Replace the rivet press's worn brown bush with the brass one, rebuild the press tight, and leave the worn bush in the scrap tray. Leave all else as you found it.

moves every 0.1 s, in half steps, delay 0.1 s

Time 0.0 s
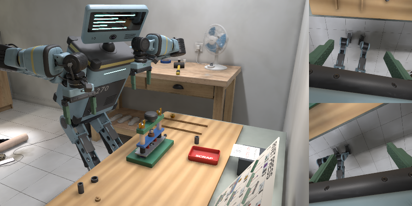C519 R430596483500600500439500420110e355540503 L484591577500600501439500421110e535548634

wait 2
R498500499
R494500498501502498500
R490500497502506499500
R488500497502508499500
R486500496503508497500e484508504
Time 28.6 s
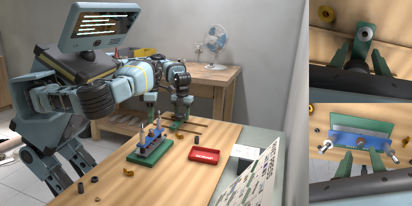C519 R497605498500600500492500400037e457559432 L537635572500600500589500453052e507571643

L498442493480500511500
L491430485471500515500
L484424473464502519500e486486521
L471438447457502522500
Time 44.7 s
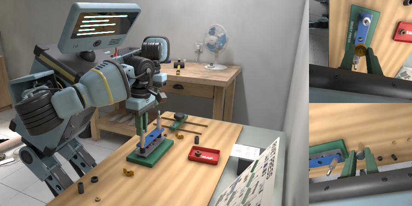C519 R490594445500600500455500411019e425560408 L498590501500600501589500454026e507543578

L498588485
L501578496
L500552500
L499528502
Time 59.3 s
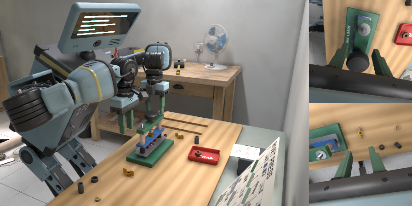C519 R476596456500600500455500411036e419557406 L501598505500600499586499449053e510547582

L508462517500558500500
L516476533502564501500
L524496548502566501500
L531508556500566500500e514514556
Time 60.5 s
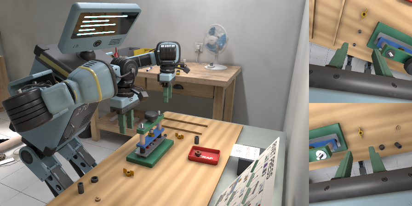C519 R476596456500600500455500411036e419557406 L517596535499600500464500407053e515557611

L504502509501512498500
L501500502
L500500500500500500500
hold
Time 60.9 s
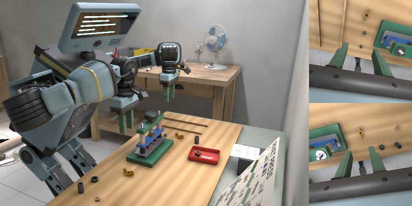C519 R476596456500600500455500411036e419557406 L518597538500600500453500412053e515558613

R500502500500500500508 L501502498500500500491
R500512500 L505510497
R500528500 L510524494500502500500
R500550500 L516544488500506500500e505516491
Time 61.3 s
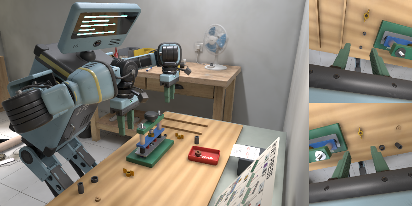C519 R476598456500600500455500411044e419557406 L519598537500600500453500412044e515559613

R501572498e495512497 L524562481502508501500e506524485
R501592498e498536493 L531580477500510500500e508538479
R502602499e504552493 L534592474500512500500e507544475
R502606501500502500500e503548497 L534596474500512500500
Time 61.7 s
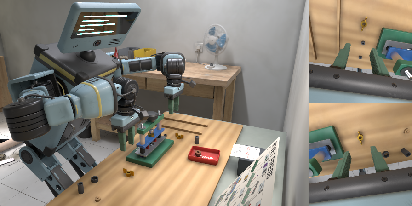C519 R476616456500600500455500411044e418562405 L524614533499600501447500415044e516565610

R500602500e502536499 L531590475500512500500
R498588499e501534498 L521578485500510500500
R500568500 L512562493499506498500
R500546500 L505554497
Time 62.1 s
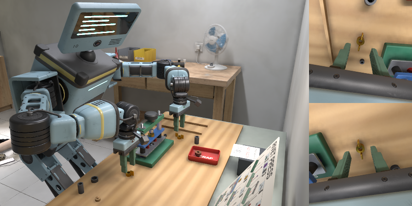C519 R476637456499600500454500411044e419572404 L530632529499600501440500420044e517574605

R500526500 L502544499500502500500
R500514500 L500536500
L498524499
L499512502
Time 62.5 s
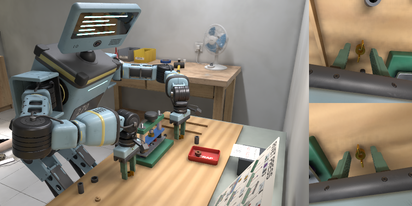C519 R476642456500600500454500411044e419575405 L530641528499600501439500421044e517579604

hold
L500500500
hold
R500500500500500500460 L500500500500500500460
R500500500500500500460 L500500500500500500460
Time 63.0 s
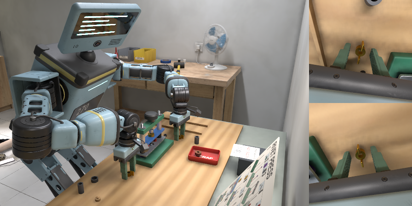C519 R476642456500600500454500411044e419575405 L530642528499600501439500421044e516580604

R500500500500500500460 L500500500500500500463
R500500500500500500470
hold
hold
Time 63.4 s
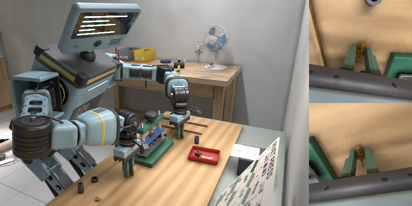C519 R476642456500600500454500411020e419575405 L530642528499600501439500421020e516580604

R500496500 L500496500
R500488500 L500486500
R500476500 L500474500
R500468500500498500500 L500468500500498500500
R500458500500496500500 L500460500500494500500
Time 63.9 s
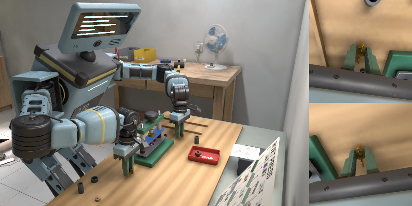C519 R476639456500600500454500411020e419574404 L530639528499600501439500421020e517579604

R500442500500492500500 L500444500500488500500
R499424502500488500500e499464502 L500424500498484499500
R501408504500486500500 L496406499500478500500
R504398509500482500500 L491394495500474500500
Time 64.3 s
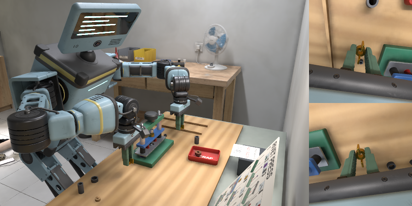C519 R476626456500600500459500409020e418569404 L530627528500600500446500416020e517573605

R512398524500480500500 L475394485500472500500
R522408543500478500500 L457404474500470500500
R532426565500478500500e564450538 L436426460500470500500
R540446577500482500500 L424448451500472500500e490460452
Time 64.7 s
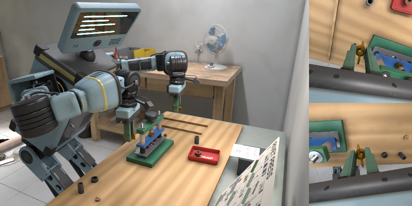C519 R479605461501600500474500404020e424560407 L525604525500600500465500406020e516562601

R538462574500484500500 L424466451500476500500e490468454
R531474564500488500500 L435478458498480499500e490476458
R523484545500492500500 L456486472498488499500
R514492526500494500500 L473494485499494502500
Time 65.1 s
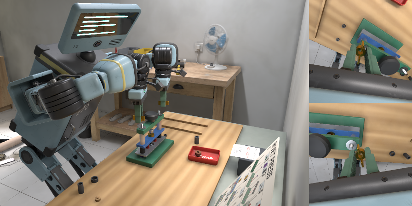C519 R487595477500600500486500401020e439552417 L509595515501600500484500401020e514554591

R505498512 L488498493499496502500
R501500502 L497498497
R500500500
hold
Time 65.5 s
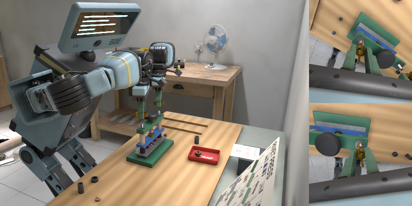C519 R488594481500600500488500401020e442551420 L505595513500600500487500401020e513553589

R500502500 L502502501
R500512500 L502512501
R501522498 L500522500
R501524498 L500524500
R500524500 L500524500
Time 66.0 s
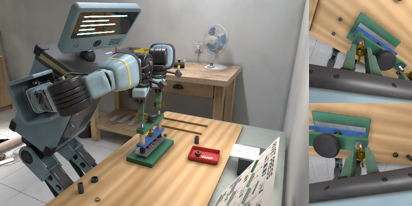C519 R488597481500600500488500401020e442552420 L505597513500600500487500401020e513555589

R500522500 L500522500
R500518500 L500518500
R500516500 L500516500
R500514500 L500514500
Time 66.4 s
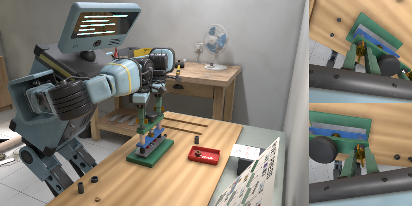C519 R488602481500600500488500401020e442555419 L505602513500600500487500401020e514557589

R500508500
L500502500
hold
hold
R500502500500500500524 L500502500500500500524
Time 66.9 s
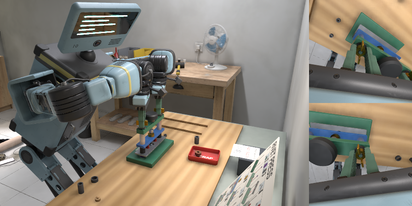C519 R489603481500600500488500401020e442556419 L505603513500600500487500401020e514558589

hold
hold
hold
R501498498 L499498502
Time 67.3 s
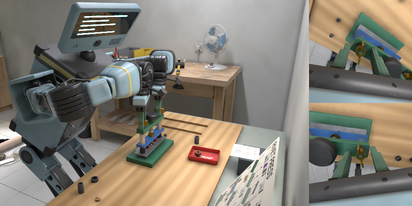C519 R489603481500600500488500401044e442556419 L505604513500600500487500401044e514558589

R503494495 L497494505
R507488489 L495488509
R507486488 L493486511
R509488488 L491486512
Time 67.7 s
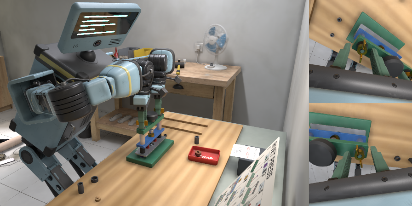C519 R489602479500600500488500401044e442555419 L505602514500600500487500401044e514558590

R516492486 L483492516
R522496479 L480498522
R514500471 L486502529
R500502463 L501502535
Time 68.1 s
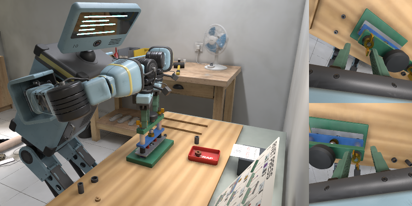C519 R493600476500600500488500401044e442555418 L501601518500600500487500401044e514557593

R478502465500500500500 L522502535
R460502479 L539500523
R451500497500500500500 L549500503
R453500514e482494491 L550500484501498498500
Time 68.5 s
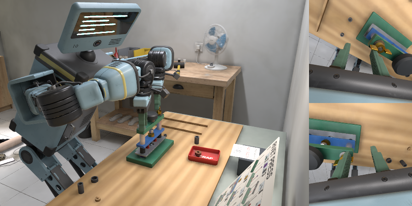C519 R489601470500600500488500401044e436557414 L505601524500600500486500401044e515558600

R469502531e501488504 L533500469
R492502539 L508500461e496492462
R517500538 L483500464e495492464
R536500528 L464500474e496494476
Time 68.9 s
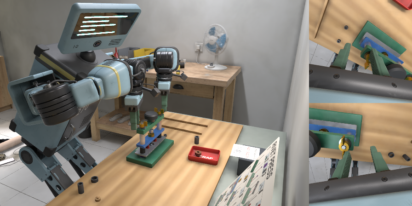C519 R482601475500600500488500401043e435555414 L512601519500600500487500401043e515558595

R547500509 L453502491e498496491
R550500491 L450502509e500494508
R536500472 L462500527
R517502461 L483500539
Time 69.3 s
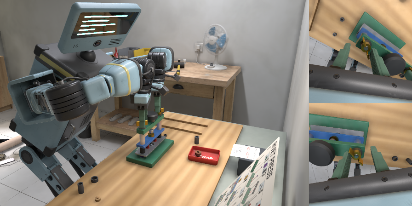C519 R491601477500600500489500401044e441555418 L503601517501600500487500401044e514556592

R491500463 L511500538
R468500471 L531500531
R454500488 L546500514
R451500506 L551502495
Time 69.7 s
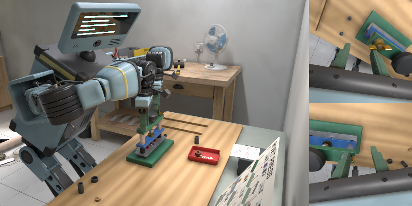C519 R490601470500600500488500401044e436556415 L504601524500600500487500401044e515557600

R460500525 L542502476
R478500536 L522500463
R504500538 L496500460
R526500536 L476500467
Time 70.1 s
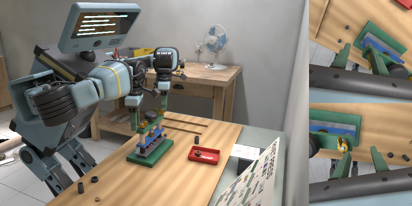C519 R482601474501600500488500401043e435556413 L512601520500600500487500401043e515558596

R542500520e533492525 L457500482
R552500499 L448500501
R545500479 L455500521
R528502466 L472500534
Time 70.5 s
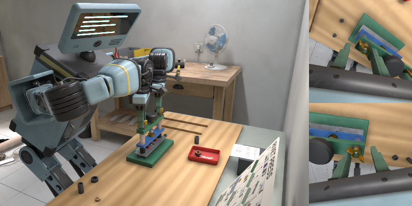C519 R490601478500600500488500401044e441555418 L504601516501600500488500401044e514558592

R502502461 L498502539
R479500463 L521502537e502496540
R461500477 L539500523e501498527
R451500497 L550500505
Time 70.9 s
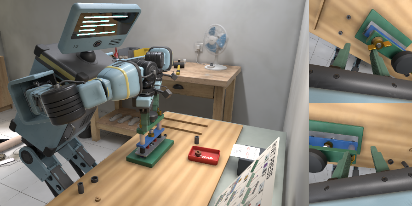C519 R491601470500600500488500401044e437556415 L503601523500600500487500401044e515557599

R454502517 L548502484
R467500531 L535500468
R492500539 L508500461
R515500537 L485500463
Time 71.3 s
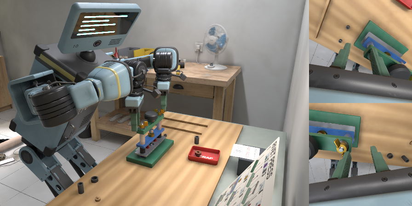C519 R482601473500600500488500401044e434556413 L512602521500600500487500401043e515558597

R535500526 L465500476
R547500510e527492522 L453500490
R542500499e519496515 L458500501
R525500492e505500503 L475500508
